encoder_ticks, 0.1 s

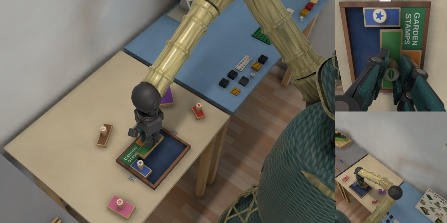R joints 129 17 64 112 -57 -67 19, 580 98 108, -1 0 -100, 88 -48 -1, 18. Torso joints 433. Camera 246 648 1170, 25 -52 -81, -90 -44 0
3515,2239,2781,3325,1394,1282,2261,18,433

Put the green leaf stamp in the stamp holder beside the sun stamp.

3502,2236,2774,3332,1378,1297,2268,10,433
